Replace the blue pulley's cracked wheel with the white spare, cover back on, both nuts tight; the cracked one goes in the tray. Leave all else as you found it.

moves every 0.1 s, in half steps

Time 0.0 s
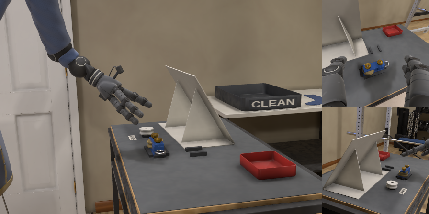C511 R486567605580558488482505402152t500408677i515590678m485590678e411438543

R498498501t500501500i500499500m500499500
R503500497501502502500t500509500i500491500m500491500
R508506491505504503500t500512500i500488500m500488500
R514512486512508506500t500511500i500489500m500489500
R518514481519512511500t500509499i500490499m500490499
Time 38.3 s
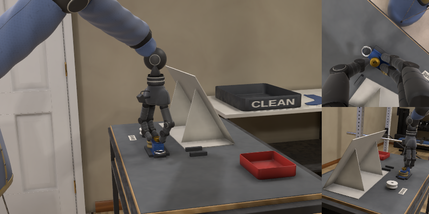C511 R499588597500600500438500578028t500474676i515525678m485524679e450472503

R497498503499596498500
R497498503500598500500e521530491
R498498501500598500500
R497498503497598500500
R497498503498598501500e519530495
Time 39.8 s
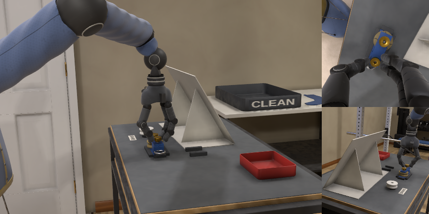C511 R499588598500600500586500550025t500475677i515523678m485522679e458485498

Rt500501500m500494500
R498498501t500499500i500494500m500494500
R498498501500498500500i500494500m500498500
R498498501m500499499
R497498503500496500500t500502500i500499500m500497499
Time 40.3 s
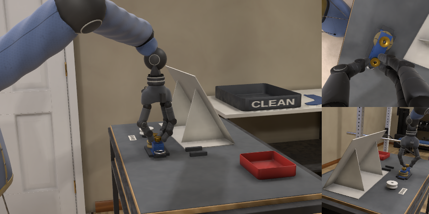C511 R499588598500600500586500551020t500474677i515516679m485518679e457483499

R497498503500494500500t500505498i500498498m500495498
R498496501500490500500t500508498i500496498m500493498
R498496501500478500500
R498496501500448500500e492486506
R498496501500418500500t500506498
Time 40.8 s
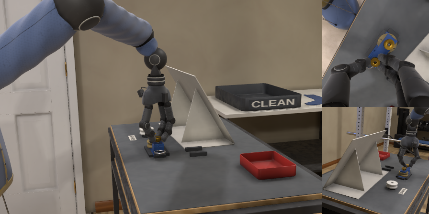C511 R499588598500600500566500575017t500476677i515516678m485517678e456481499

R497496503500406500500t500507497i500495498m500493498e485476510
R498498501500402500500t500508497
R497496503500402500500t500509497i500494498m500492497e483474511
R498496501500402500500
R498496501500402500500e483474511
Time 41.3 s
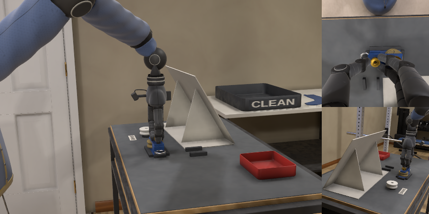C511 R499588597500600500480500598017t500476676i515515678m485516678e451474502

R497496503501404502500
R497496503500402500500e481472515
R498498501502402499500
R497496503500402500500e478472518
R498496501500402500500
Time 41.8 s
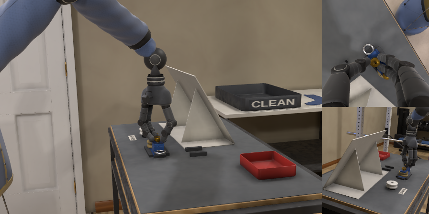C511 R499588597500600500410500543017t500476677i515515678m485516678e446466506

R498496504500398500500e476472522
R497496503501398502500
R497496503500400500500e478472523
R498498501500432500500
R497496503500474500500
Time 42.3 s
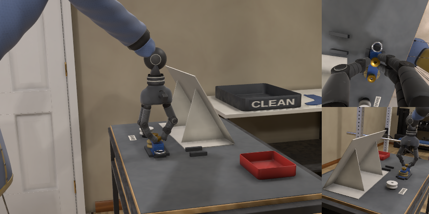C511 R499588597500600499406500467017t500476677i515515678m485516678e439458512

hold
hold
Rt500505498i500497499m500496499
R498498504500504500500t500501500i500499500m500499500
R500498503500514500500t500499500i500501500m500501500
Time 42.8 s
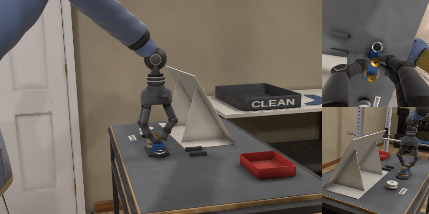C511 R499588597500600500405500469018t500476677i515516678m485517679e439458512

R498496501500530500500t500497500i500503500m500502500
R497498503500558500500t500496500i500504500m500503500e517518486
R498498501499584498500t500496500i500504500m500504500
R500498503499594498500t500499500
R498500501500590500500t500502500i500506500m500505500e525532483
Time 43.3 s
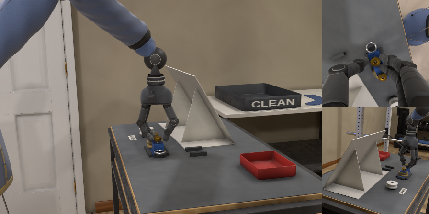C511 R499588598500600500406500534027t500471677i515520678m485521679e444464508

R498498501500556500500
hold
hold
R497498503500500500500
hold
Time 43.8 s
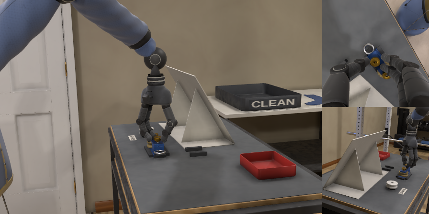C511 R499588597500600500413500549028t500474677i515525678m485524679e445465506

hold
Rt500505500i500495500m500494500
Ri500494500
Rt500505500m500493500
Rt500500499i500494500m500493500
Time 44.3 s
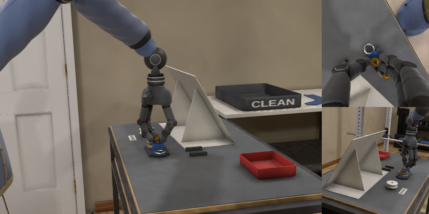C511 R499588597500600500413500549020t500477677i515520678m485519679e445465506

R497498503500498500500i500494499m500493499
Ri500494500m500499499
R498498501499496498500t500502500i500499500m500497499
R498498501499494498500t500506499i500498499m500495498
R498498501500490500500t500508498i500496498m500492498
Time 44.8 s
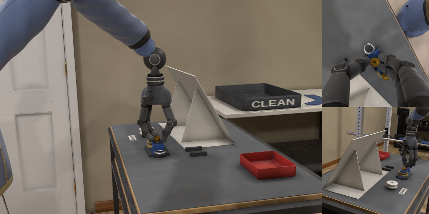C511 R499588597500600500411500546018t500476677i515517678m485517679e445465507

R498498501500478500500m500493498
R498498501500446500500i500495498
R498498501500416500500e483478521
R498498501500402500500t500507498m500493498
R498496501500398500500t500508497i500494498m500492497e476472527
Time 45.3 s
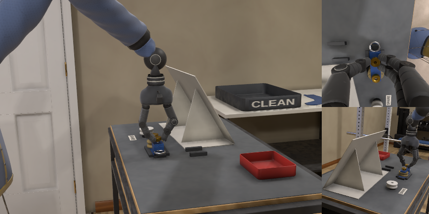C511 R499588597500600500402500481017t500477677i515516678m485516679e441460510

R498496501500398500500t500509497i500493498m500491497
R498498501500398500500e476474527
R498498501501398502500
R498496501501398502500e475474530
R498496501502398499500
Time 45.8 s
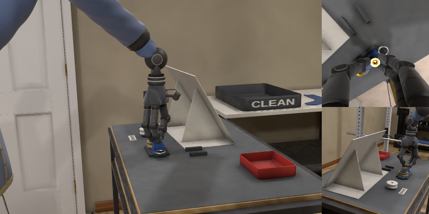C511 R499588597499600500459500409016t500477677i515516678m485516679e434452518

R497498503502398499500
R497496503500398500500e472478535
R498498501500396500500
R498496501501394502500e471480541
R498498501501394502500
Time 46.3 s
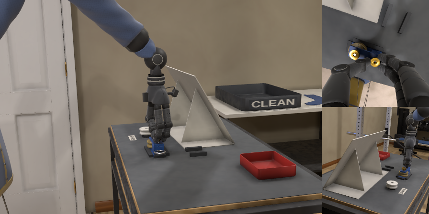C511 R499588597500600500554500416016t500477677i515516678m485516679e425445528

R498498501502396499500
R498498501502402499500
R498496501500418500500
R497496503500454500500e504502505
R498492501
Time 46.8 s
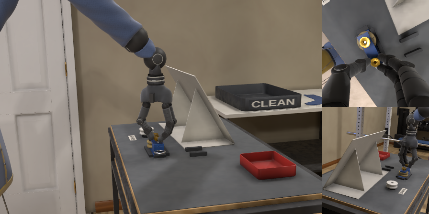C511 R499588598500600500595500469016t500477677i515516678m485516679e419442535

Ri500495498m500492497e517510479
R497494503t500507498i500496498m500494498
R497494503e512508490
R497496503498500501500
hold
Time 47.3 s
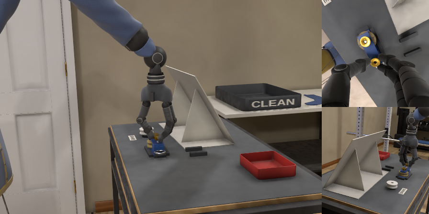C511 R499587598500600500595500469017t500476677i515516678m485516679e421443532

R498498501
hold
R498492501e508506491
R497490503500502500500e512508483
R498486501500506500500e512508480
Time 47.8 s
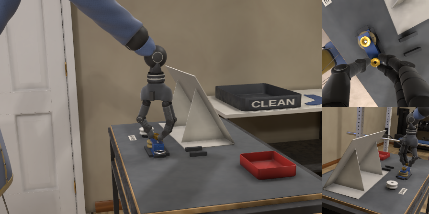C511 R499586597500600500595500467017t500476677i515516678m485516679e422443530

R498480501500514500500e516510475
R498478501500530500500e530520458
R502480499499550498500e551538436
R508484488499574498500t500508497e569558419
R516488475500590500500t500509497i500495498m500493497e559556430
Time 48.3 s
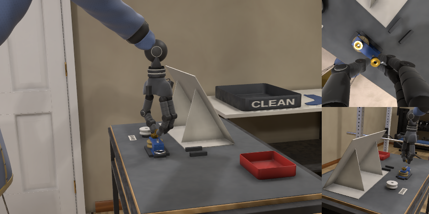C511 R501581595500600501569500428017t500477677i515516678m485516679e432451515

R522494464498596501500t500510497i500494498m500492497
R526496459497600500500
R529496453497600500500
R533498448499600498500
R534498447499600498500
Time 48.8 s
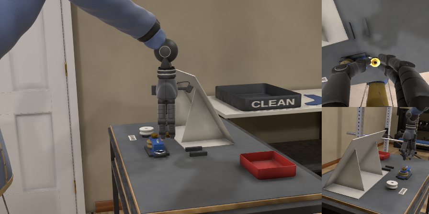C511 R509581582500600501482501402016t500477677i515516678m485516679e440461500

R531502449497596500500e521534463
R528514455498584501500e522534470
R524530463499566498500
R519548472499544498500
R511560481497526500500
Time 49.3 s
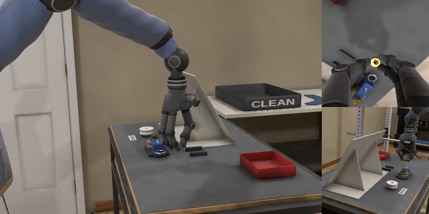C511 R517590571500600500427500431016t500477677i515516678m485516679e446471490

R506558488499512498500t500509497
R501548494t500506498i500496499m500493498
R499532498500500500500t500507498
R498516501
R500506503
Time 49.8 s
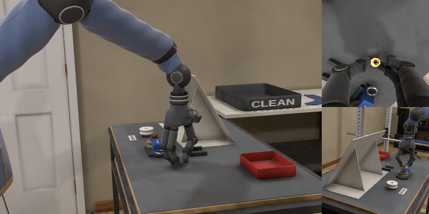C511 R517600569500600500425500434017t500477677i515516678m485517679e450477488

R498502501
R498500501
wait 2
Rt500505498i500497499m500496498
R498494501t500501500i500499500m500499500
R498486501500502500500t500499500i500501500m500501500
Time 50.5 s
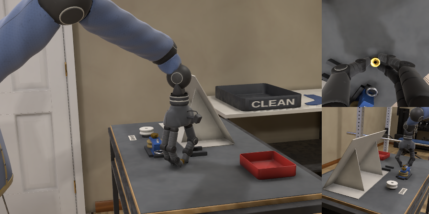C511 R517600569500600500425500434018t500476677i515516678m485517679e451478488

R497476503500508500500t500498500i500503500m500502500
R497466503499524498500t500497500i500504500m500503500e493490501
R500456503499544498500t500495500i500507500m500507500e494490499
R498448504500566500500t500489500i500514500m500515499e498498494
R497446505500586500500t500493500i500512500m500513499e504510489
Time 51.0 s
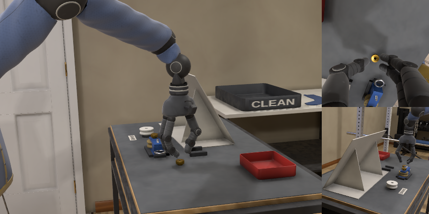C511 R517591569500600500408500461031t500470677i515524678m485524679e448475487

R491456515498594501500m500509499e514524492
R488466523498596501500m500503500e518524501
R483478534497594500500e519520511
R478486543497590500500e519520518
R475494548500588500500e520522522
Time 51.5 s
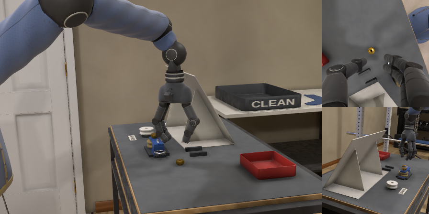C511 R514583576500600500412500547044t500466677i515532678m485532678e452480487

R475498548500586500500
R473498550500584500500
R474498551500582500500
R475500548498580501500e521520529
R476500547500578500500e509502534
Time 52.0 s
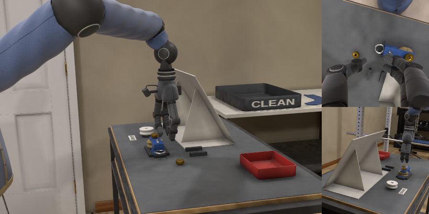C511 R508583589500600500471500596044t500466677i515532678m485532678e457485493

R475500548500578500500e509504531
R473498547500578500500e512510531
R476498547500578500500e502494534
R476500547500578500500e502492534
R475498548500580500500e509506531
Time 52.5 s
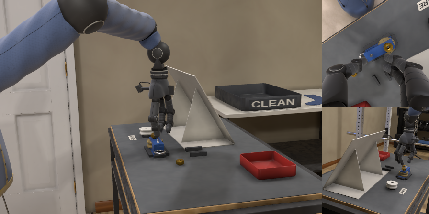C511 R502583601500600500543500590044t500466677i515532678m485532678e458483503

R475498548500580500500e499488537
R477500544500576500500e474454544
R480498536500560500500e470450539
R486496524502540499500e485476522
R493498511502520499500
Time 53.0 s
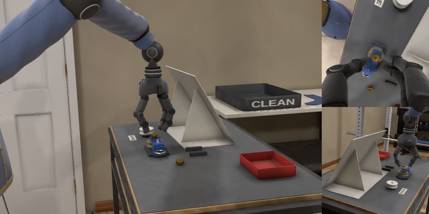C511 R496583612500600499587500549044t500466677i515532678m485532678e453475513

hold
R498498501
R497496503500500500500
Rt500504500i500497500m500497500
R497504503t500506500i500494500m500494500
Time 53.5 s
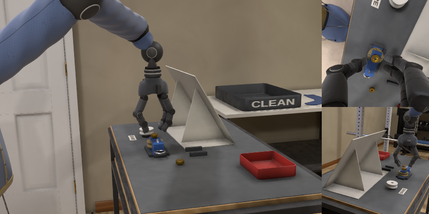C511 R496584612500600500589500546043t500466677i515532678m485532678e454475513

R497512503t500506500
R498518501t500506500i500494500m500494500
R498518501t500506500i500494500m500494500
R497514503t500506500i500494500m500494500
R497508503t500506500i500494500m500494500
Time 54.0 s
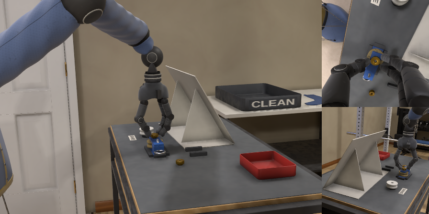C511 R496588612500600500589500546024t500476677i515523678m485523679e455478513

R500504503t500503500i500494500m500494500
R500500503t500501499i500494499m500494499
Ri500494499m500494499
R498498501500498500500t500503499i500499500m500499500
R498498501500496500500t500508498i500497499m500496499
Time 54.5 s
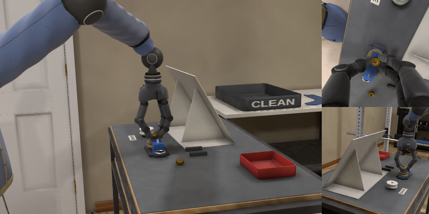C511 R496589612500600500588500547019t500476677i515517678m485518678e456478513

R498498501500496500500t500513496i500494497m500493497
R498498501500490500500t500516494i500490496m500490496
R498498501500482500500
R498498501500454500500t500514495m500490496e491484508
R500498503500422500500
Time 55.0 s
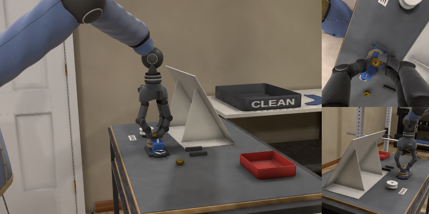C511 R496589612499600500578500563016t500479676i515516678m485518678e455476513

R498498504500406500500e480472513
R497498503502402499500
R497498503502400499500e478472515
R498496504500398500500
R498498504500398500500e478472520
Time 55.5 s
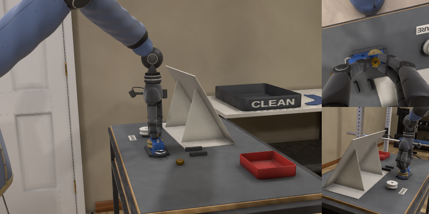C511 R496589612500600500497500600015t500478677i515516677m485517678e448468517

R498498504501398502500
R497496503501398502500e475470523
R497498503500398500500
R495496504502396499500
R495498504501398502500e473472524
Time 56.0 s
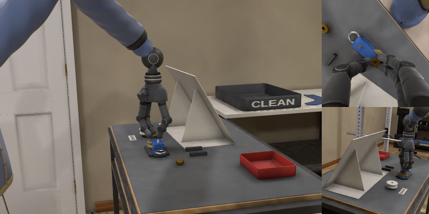C511 R497589612500600500416500554015t500478677i515516677m485517678e441459523

R497498503501398502500
R495498504500398500500
R495498504500396500500e468474531
R495498504501398502500
R495498504501398502500e469476532
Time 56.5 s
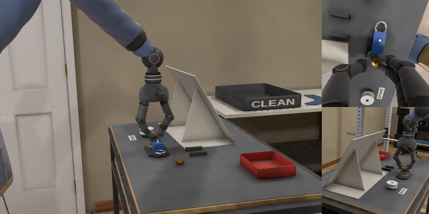C511 R497589612500600500408500461015t500478677i515516677m485517678e432451531

R497498503501396502500
R496498501500398500500
R496498501502398499500e469482538
R496498501501398502500
R496498501501396502500
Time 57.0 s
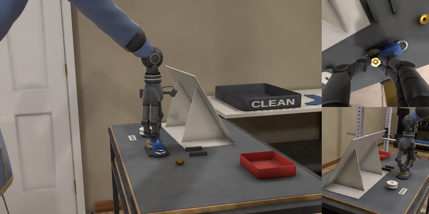C511 R496589612500600500481500402015t500478677i515516677m485517678e422445542

R498498501500400500500e473488542
R497498500500406500500
R497498500500406500500e483496529
R497496500501406502500e496500514
R497498500501408502500e503504503
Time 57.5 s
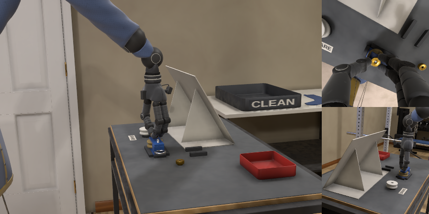C511 R496588613500600500566500425015t500479677i515516678m485517678e416442550

R497498500500406500500e506504501
R498498501500414500500e507504499
R498498501500446500500
R498498501500480500500
hold
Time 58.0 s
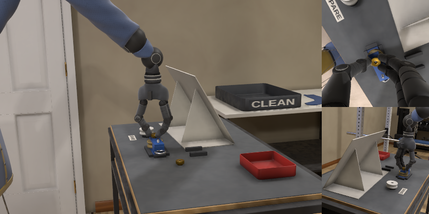C511 R496589612500600500597500475015t500479677i515516677m485517678e416442550

hold
Rt500510496i500495498m500492497e514508492
R498498501500504500500t500504499i500498499m500497499e521510481
R500498500500514500500t500499500i500501500m500501500e529514472
R498498501499530498500t500498500i500502500m500502500e540520457
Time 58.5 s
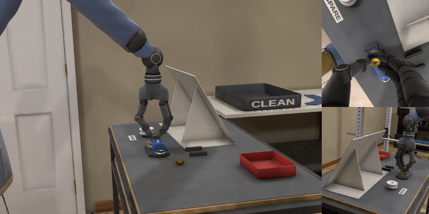C511 R496588612500600500596500470017t500477677i515516678m485518678e419443546

R498498501499560498500t500497500i500503500m500503500
R498498501500586500500t500496500i500504500m500504500e548528454
R497498503500592500500t500496500i500507500m500505500
R498498501499586498500t500498499e526518482
R498498501497586500500t500500499i500504500
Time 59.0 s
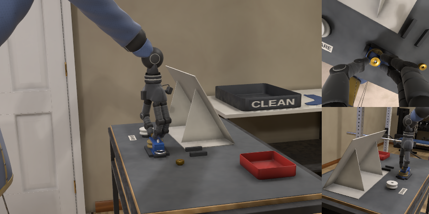C511 R497589612500600500552500415029t500472677i515523678m485524678e428448534

R497496505497594500500t500501500e529524479
R500498503499602498500t500501500
R498500501499606498500e537530470
R497498503500606500500
R497498503500604500500e534532475
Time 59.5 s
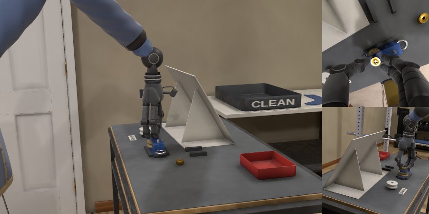C511 R497588612500600500460500408029t500473677i515525678m485525678e437455526

R497500503499602498500
R497498503497600500500
R498498501498602501500
R500498503500600500500e532534482
R498498501499600498500
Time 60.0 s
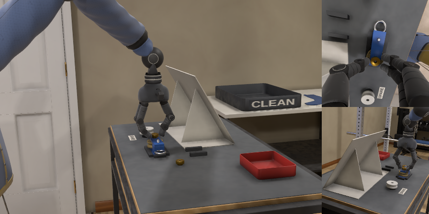C511 R497589612500600501402500480029t500473677i515525678m485525678e445464519

R497498503499600498500
R497500503498600501500e530536489
R497500503498602501500
R498498504499602498500
R497498503499598498500e524532491
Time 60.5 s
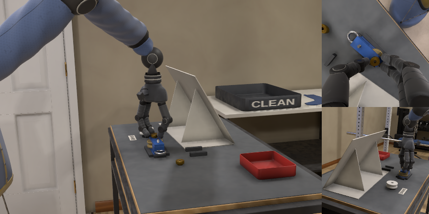C511 R497589612500600500428500569029t500473677i515525678m485525678e452473514

R498498501498598501500
R497498503498598501500e521532494
R498500501499596498500
R497498503499596498500
R497498503500598500500e521530494
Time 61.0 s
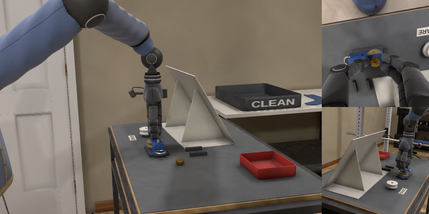C511 R496589612500600500511500599029t500473677i515525678m485525678e458481512

R498498501500596500500
R500498503499596498500
R497500503498590501500e514528499
R497498503500556500500
hold
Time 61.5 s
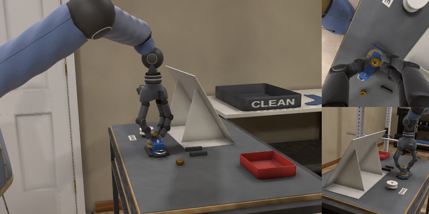C511 R497589612500600500579500562029t500473677i515525678m485525678e461487510

hold
hold
Rt500504500i500497500m500496500e499496506
Rt500505500i500496500m500495500e493486508
R498498501m500495500e491482508
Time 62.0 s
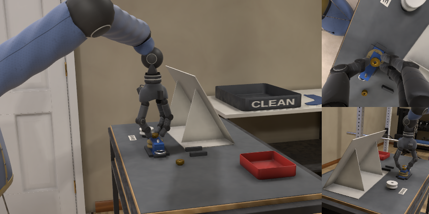C511 R496589612500600500579500561025t500475677i515523678m485522678e460485511

Rt500499500i500496500m500495500e492486506
R498498501500498500500i500496501m500495500
Ri500496501m500495500e509516498
R498498501500498500500i500495500m500499500
R498498501500496500500i500494500
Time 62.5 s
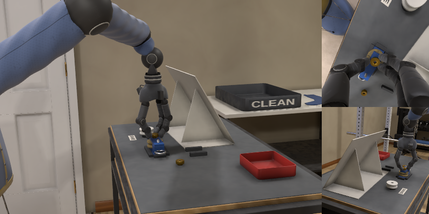C511 R497589612500600500578500562021t500474677i515517679m485517679e460485511

R497496503500488500500i500494500
R496498501500478500500t500504499i500497499m500496499
R497498500500448500500t500506498i500496497m500494498
R498498501500418500500e489480509
R498498501500406500500t500505498i500495497
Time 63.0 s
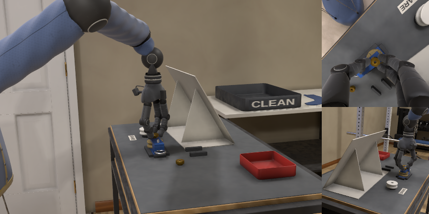C511 R497589612500600500548500588017t500476676i515516678m485516678e458482511

R498496501500404500500t500506498i500495498m500495498e483474511
R498498501500404500500t500507498m500494498
R498496501500404500500t500508498i500495499e482472512
R498496501500402500500m500493498
R498496501500400500500i500494498e480472513
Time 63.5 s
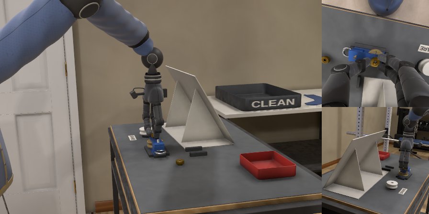C511 R496589612500600500460500592017t500476676i515515678m485516678e453474514

R500498503500400500500
R500498503500400500500e478470518
R498498501501400502500
R498496501500398500500e475470517
R498498501500398500500
